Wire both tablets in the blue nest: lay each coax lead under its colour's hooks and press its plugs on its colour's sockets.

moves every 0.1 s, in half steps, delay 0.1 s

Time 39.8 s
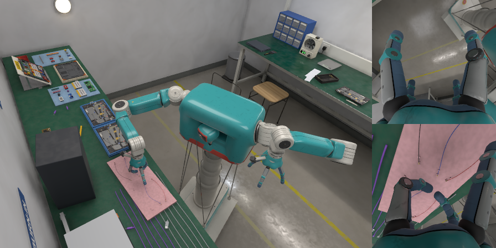C542 R457780453500600500586500551007t500489611i595500610m500509611r408500612e426730518 L598712410499600499416500554126t500573623i573500623m500427623r427500623e667680416

R585506411500466500500t500502500i501500499m500499500r496500496
R580510415498466499500t500502500i501500499m500498499r497500497
R575514419497468500500t500501500i500500499m500498499r498500499
R574516420497470500500t500501499i499500501r499500500
R572516423498472499500t500501501i503500497m500502502r497500497
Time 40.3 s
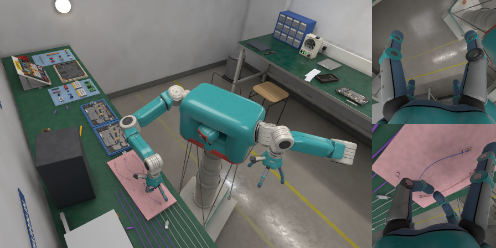C542 R482783426500600500563500577002t500491610i592500612m500506609r408500612e447732486 L598712410499600500416500554126t500573623i573500623m500427623r427500623e667680416

R557512440500478500500i506500495r496500497
R539508459499484502500t500500501i503500497r497500497
R519504480i503500497m500501500r497500497
Ri503500497r498500498
Ri503500497
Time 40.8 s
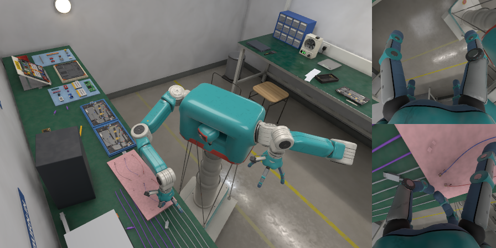C542 R493786414500600500551500586003t500492611i593500611m500508611r405500610e458731477 L598712410499600500416500554126t500573623i573500623m500427623r427500623e667680416

hold
R498498503
R485506511
R469516520500502500500
R458522524500504500500
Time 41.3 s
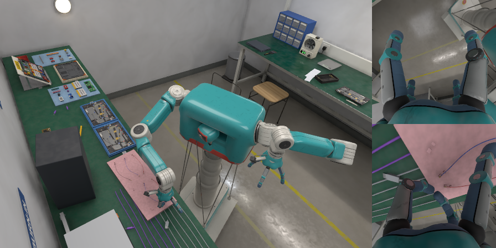C542 R491787415500600500551500586003t500492611i592500612m500508611r404500609e455733479 L598712410499600500416500554126t500573623i573500623m500427623r427500623e667680416

R460524525
R474524519500502500500
R490520507
R497510500
hold
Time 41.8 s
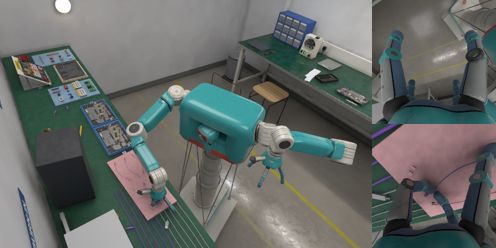C542 R484794419500600500553500585003t500492611i592500612m500508611r404500609e450735484 L598712410499600500416500554126t500573623i573500623m500427623r427500623e667680416

hold
Rt500504500m500496500
Rt500505500m500495500
Rt500505500
Rt500501499m500498499r501500501
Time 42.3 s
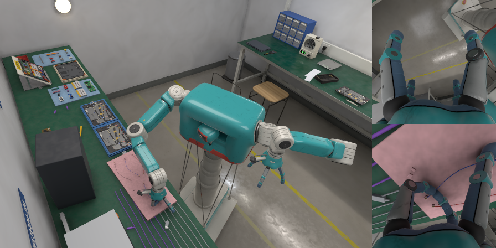C542 R483794419500600500553500585000t500495612i592500612m500505611r404500609e451736484 L598712410499600500416500554126t500573623i573500623m500427623r427500623e667680416

Rt500501499i503500498m500498499r502500502
R494496498t500502499i502500498r503500502
R486496495t500502499m500498499r503500502
R483498500
R485500507i499500501
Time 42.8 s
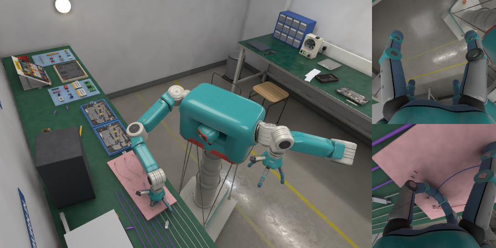C542 R482794418500600500553500585000t500496611i594500611m500505611r407500611e450735484 L598712410499600500416500554126t500573623i573500623m500427623r427500623e667680416

Rt500499499i499500501m500500499r499500500
Rt500494500i501500499m500505500r498500498
R502498501t500492500i503500498m500507500r497500497
Rm500507500
Rr498500498
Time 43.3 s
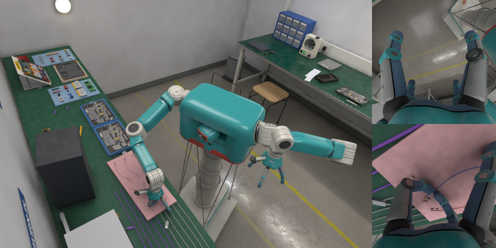C542 R480794419500600500553500585007t500490611i595500609m500510611r407500611e449736485 L598712410499600500416500554126t500573623i573500623m500427623r427500623e667680416

Rr498500498
Rt500499500m500501500r498500498
Rr498500498
R507498497r496500496
R512498494
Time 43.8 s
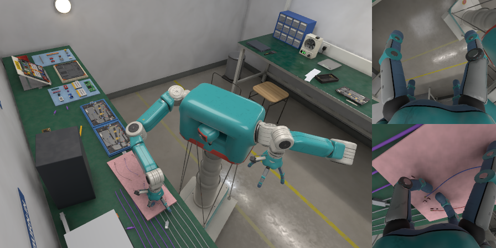C542 R480794419500600500553500585012t500488611i596500609m500513611r409500613e449736485 L598712410499600500416500554126t500573623i573500623m500427623r427500623e667680416

R513500492
R509502494
R507502497
hold
hold
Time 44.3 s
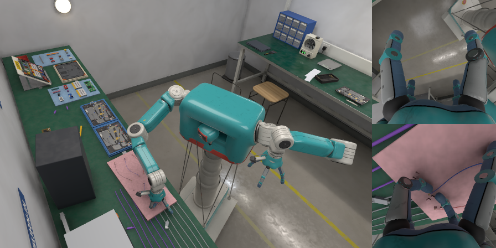C542 R482795418500600500553500585011t500488610i596500609m500512610r408500612e451736483 L598712411499600500416500554126t500573623i573500623m500427623r427500623e667680416

Rt500499501m500501501
hold
Rt500502501m500498501
Rt500504501m500496501
hold
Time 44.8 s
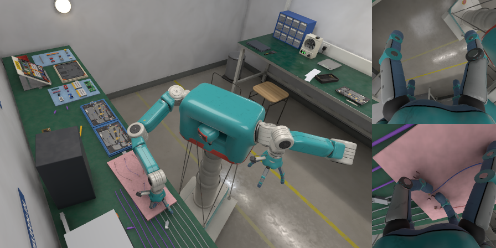C542 R482795418500600500553500585010t500489611i596500609m500512611r408500612e451736483 L598712411499600500416500554126t500573623i573500623m500427623r427500623e667680416

Rt500505500m500495500
Rt500505500m500495500
Rt500505500m500495500
Rm500495500
Rt500502499i499500501m500497498r496500497
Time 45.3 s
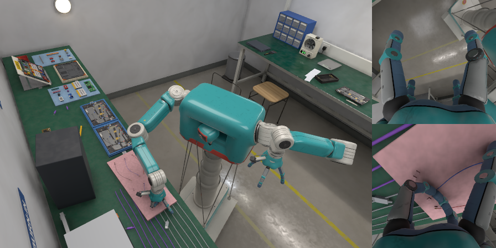C542 R483794418500600500553500585000t500496611i596500609m500506611r408500612e452736483 L598712411499600500416500554126t500573623i573500623m500427623r427500623e667680416

Rt500503497i496500504m500495496r499500499
R499494502i495500504r502500502
R500486503i494500505m500494496r505500504
R500486503t500504498i495500504r505500504
Rr505500503
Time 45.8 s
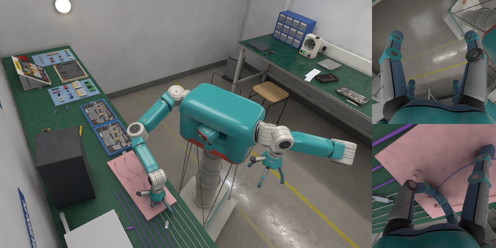C542 R483793418500600500553500585000t500496611i589500615m500506611r410500614e451735483 L598712410499600500416500554126t500573623i573500623m500427623r427500623e667680416

R500496500
Ri499500501r503500502
Rr506500503
hold
R500490503498500496500
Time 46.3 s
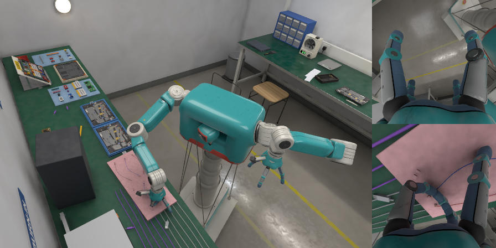C542 R483793418500600500553500585000t500496611i587500616m500506611r418500619e451735483 L598712410499600500416500554126t500573623i573500623m500427623r427500623e667680416

R496460509492500487500t500503497r502500501
R489426522485500477500m500495496r500500501
R479394547482500470500t500503498i501500499r499500500
R469378564484500471500m500495497r499500499
R468382558490500483500t500502498r499500499
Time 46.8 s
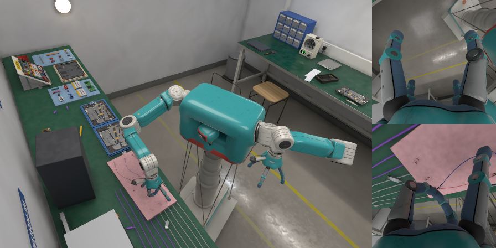C542 R479772426520597487553500585000t500496611i587500616m500506611r419500619e436730497 L598712410499600500416500554126t500573623i573500623m500427623r427500623e667680416

R470402545i499500500r498500499
R465438549501502498500i498500501r498500499
R455470566500504500500i497500502
R441490590500506500500
R433496604500506500500
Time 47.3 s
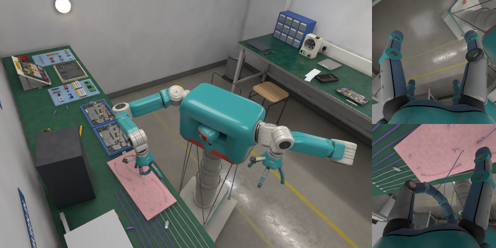C542 R469758440522596485555501584000t500496611i586500617m500505611r417500618e428724509 L598712410499600500416500554126t500573623i573500623m500427623r427500623e667680416

R427498613501506498500
R426498614501506498500
R425498616502506501500
R426498614502506501500m500496497r499500499
R425496616500506500500
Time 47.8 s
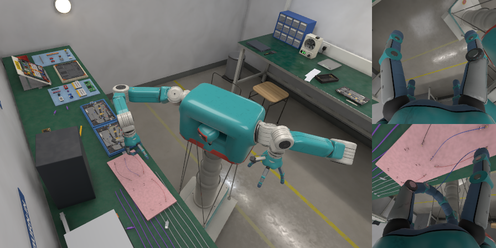C542 R447758474521597484561500580000t500496611i585500617m500505611r417500618e421716553 L598712410499600500416500554126t500573623i573500623m500427623r427500623e667680416

R425496616500506500500
R425498616502506501500
R425498616502506501500
R424496613500506500500
R424494613500508500500
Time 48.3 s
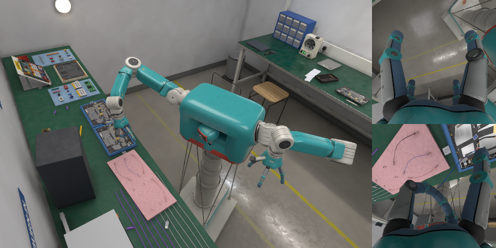C542 R426758505521596483565500576000t500496611i585500617m500505611r416500617e437685580 L598712411499600500416500554126t500573623i573500623m500427623r427500623e667680416

R429496607500506503500
R436496597500504503500
R445498584500504500500
R455500571
R465506556502502501500
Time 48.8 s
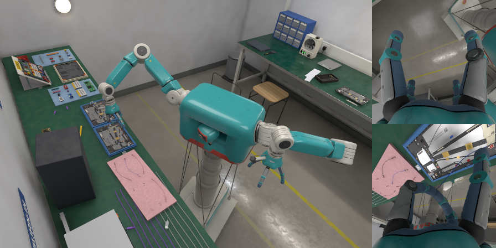C542 R411758527519596481569500572000t500496611i585500617m500505611r416500617e447672582 L598712411499600500416500554126t500573623i573500623m500427623r427500623e667680416

R474514543502502501500
R483526527
R492536514
R508540496
R519540480
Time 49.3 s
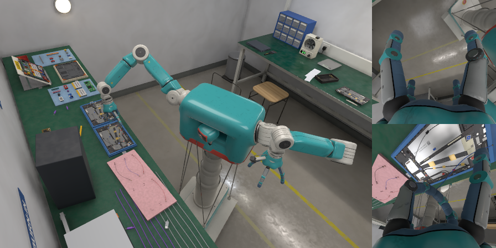C542 R406765536519597482570500572000t500496611i585500617m500505611r416500617e446674583 L598712411499600500416500554126t500573623i573500623m500427623r427500623e667680416

R521548463
R514554456
R510558455502502501500
R509556460505502506500
R513554465514500512500
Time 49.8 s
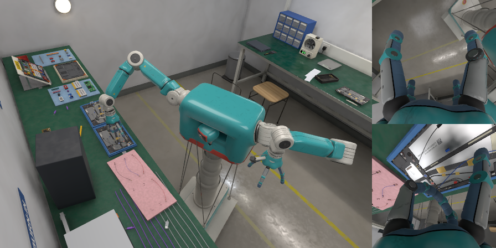C542 R410779525518597483570500571000t500496611i585500617m500505611r416500617e438683581 L598712411499600500416500554126t500573623i573500623m500427623r427500623e667680416

R513548472520500519500
R510540480523500523500
R505528486519500521500
R502512494511500513500
R501502498
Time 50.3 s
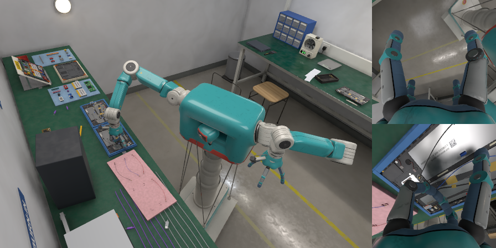C542 R412790519501600500570499572000t500496611i585500617m500505611r416500617e431699579 L598712410499600500416500554126t500573623i573500623m500427623r427500623e667680416

hold
hold
hold
hold
R500506503
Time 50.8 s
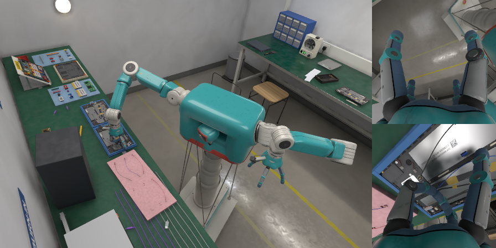C542 R412790519501600500570500572000t500496611i585500617m500505611r416500617e431700579 L598712410499600500416500554126t500573623i573500623m500427623r427500623e667680416

R502512504
R502514504
R502510501
hold
hold
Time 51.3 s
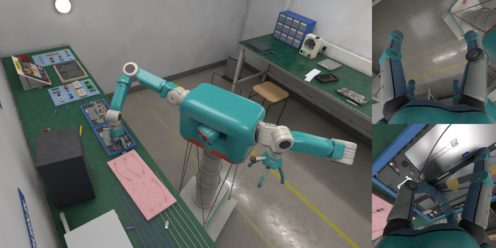C542 R413793520500600500570500572000t500496611i585500617m500505611r416500617e431701579 L598712410499600500416500554126t500573623i573500623m500427623r427500623e667680416

R500502500
hold
Rt500502499m500497498
R502500501t500501500i499500500m500499500
R500498503t500499500i499500500m500501500
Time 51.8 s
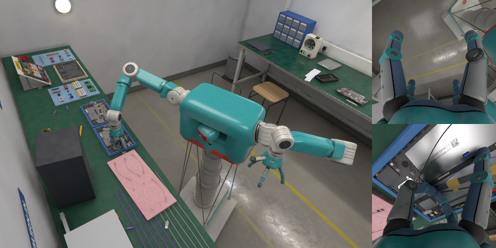C542 R412793520500600500570500571000t500496611i586500617m500505611r416500617e430702579 L598712410499600500416500554126t500573623i573500623m500427623r427500623e667680416

Rt500498500i500500501m500502500
R500496500t500496500i499500501m500504500
R500484500t500495500i499500501m500505500
R498472503499502502500t500498500i503500498m500501500r497500498
R492464519499512502500i506500496r494500496
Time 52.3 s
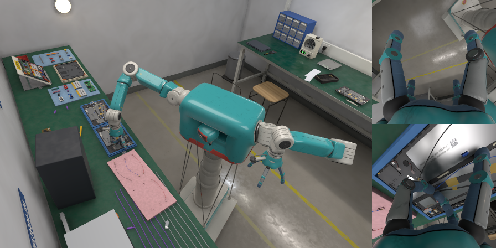C542 R412791520500600500570500571005t500491611i585500617m500509611r416500617e431701579 L598712411499600500416500554126t500573623i573500623m500427623r427500623e667680416

R484466540498524499500i508500494r493500495
R468480573498544499500i507500495r493500496
R454492600500562500500r495500496
R449496609500566500500i503500497r495500496
R453496604500562500500
